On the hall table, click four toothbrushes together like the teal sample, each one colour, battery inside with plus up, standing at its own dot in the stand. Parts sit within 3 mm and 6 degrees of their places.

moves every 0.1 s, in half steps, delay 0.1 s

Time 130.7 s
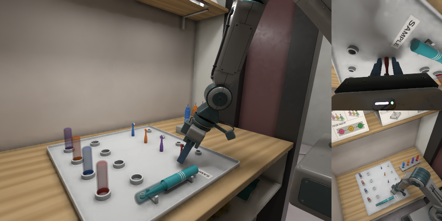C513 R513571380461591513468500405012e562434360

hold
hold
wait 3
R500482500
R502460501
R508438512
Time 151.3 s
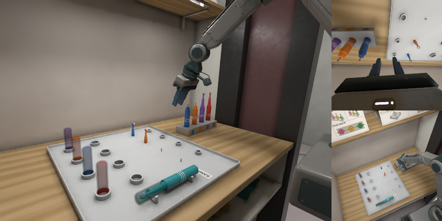C513 R512536439469591527435500424033e588427385

R426548423500472500500
R428548427500474500500
R434546435500480500500
R444544446
R455540461
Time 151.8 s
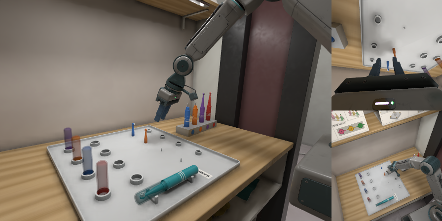C513 R492550418464591519453500412033e574435384

R470534480
R484526497
R493514502
hold
hold
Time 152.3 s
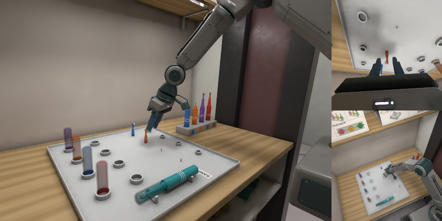C513 R486557415464591519453500412033e566440382

hold
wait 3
R496512505
R489526506
R485540508
R482544508
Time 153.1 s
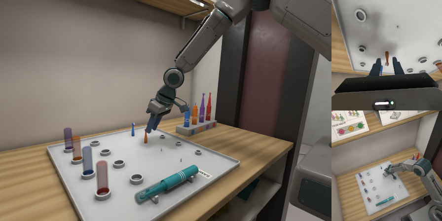C513 R485560415464591519453500412033e564442383

R484544510
R484540510
R488530508
R492520503
R496510502
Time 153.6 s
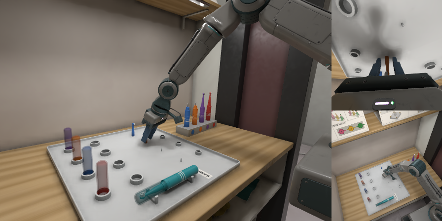C513 R481570417464592519453500412033e558451385

hold
hold
R501498498500498500467
hold
R500500500
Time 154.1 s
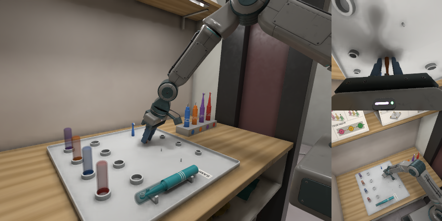C513 R481571418464591519454500411013e557452385

hold
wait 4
R500480500
R503456503
R514430512
R529418522500502500500
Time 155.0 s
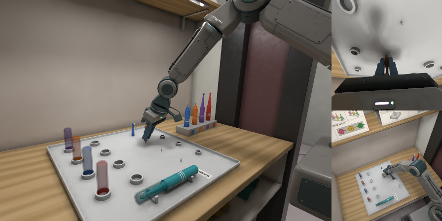C513 R481567418464591519454500411011e559449385

R547418538500506500500
R562428551500510500500e571452519
R572440560499518502500
R577446567499526502500
R580450566498526499500
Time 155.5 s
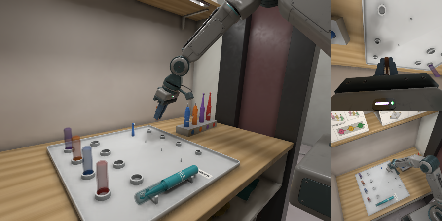C513 R493548428465591522447500415011e575436388

R580452566500522497500
R582454568500520500500
R582456568500520500500
R582456568500522500500
R582458568500524500500
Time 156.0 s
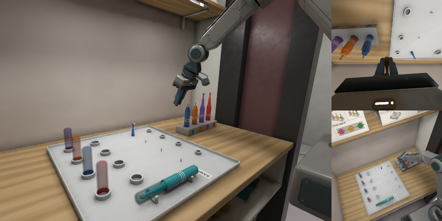C513 R512536444469591527432499427011e590428388

R579464565500526500500
R574474561501522498500
R561490552501514498500
R548506539
R530518523
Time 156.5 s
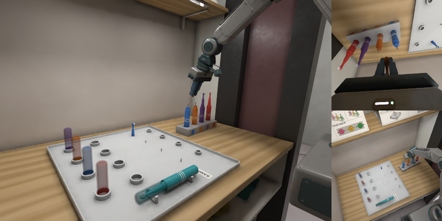C513 R534528462476591533418500442011e599425388

R511524509
R500516500
R498506499
hold
hold
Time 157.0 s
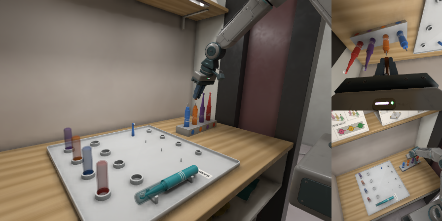C513 R538531465476591534418500443011e599426391

hold
hold
hold
R500510503
R500518503
R500522503
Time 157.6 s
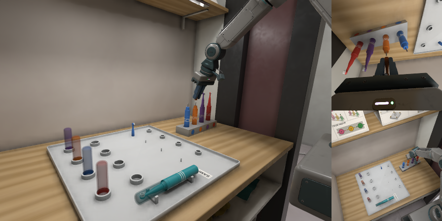C513 R538533465477591534418500443011e599427391

R499520502
R500520500
R500520500
R501526498
R500530500
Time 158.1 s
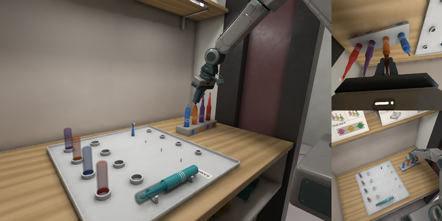C513 R538537465476591534418500442011e597428393

R501524498
hold
hold
R501504498
R501494498
R500488500
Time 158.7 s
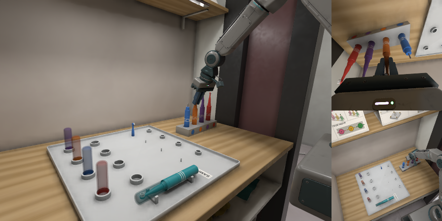C513 R538539465476591534418500442011e597429394

R500484500
R500490500
hold
hold
hold
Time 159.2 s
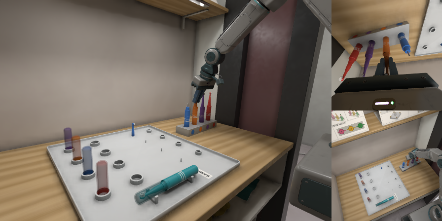C513 R538537465477591533418500443011e597428393

hold
R500506500
R500512500
R500512500
R500508500
R500506500
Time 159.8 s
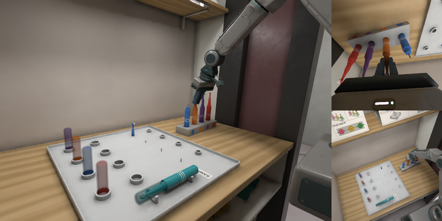C513 R538539465477591533418500442011e597429394

R500502500500500500517
hold
hold
hold
R501500498
hold
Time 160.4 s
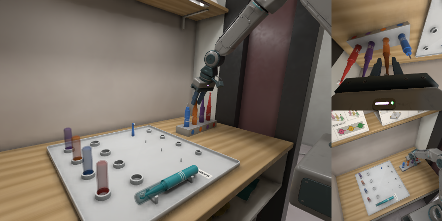C513 R538539465476591533418500442028e597429394

hold
hold
R500480500
R500456500
R500430500
R498418499
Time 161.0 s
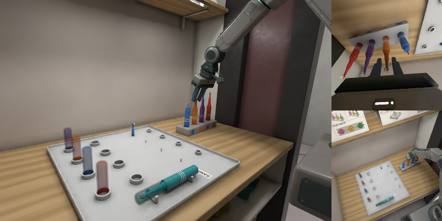C513 R538535465477591533418500443028e598428392

R487426494
R471448485500498500504
R440482472500496500500
R416512459498492499500e465514504
R404534452500482500500
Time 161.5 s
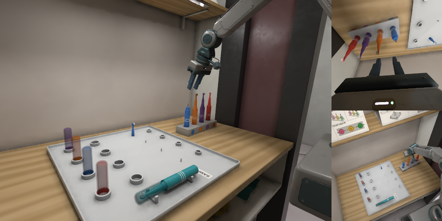C513 R529521461476591533419500441032e599424386

R404544452500476500500
R407548452500474500500
R404552452500478500500
R406554453499480502500
R409554453499480502500
